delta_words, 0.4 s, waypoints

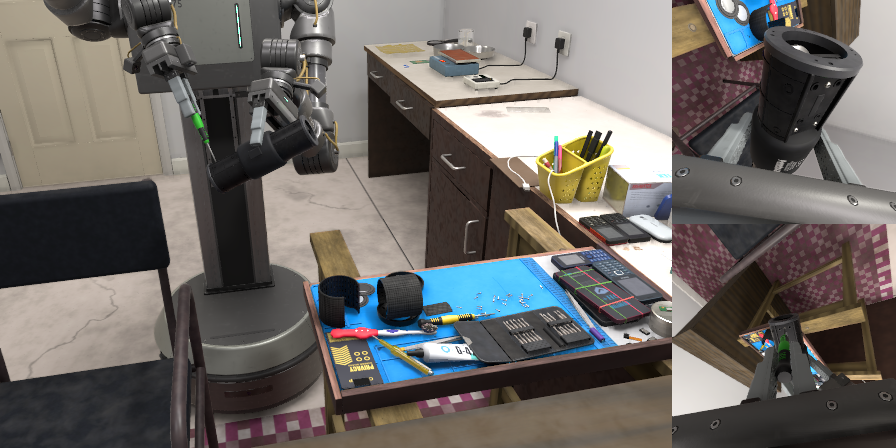R -281 313 1090, 37 84 -40, 17 36 92, 16. L -137 377 1041, -11 65 -76, -37 -73 -57, 69. Camera 611, -1 46 89, 100 3 0

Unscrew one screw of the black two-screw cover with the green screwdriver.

R near 2 tipnear 21 ccw 46 tipleft 22 close 16 L left 1 up 2 away 1 tipleft 1 close 19
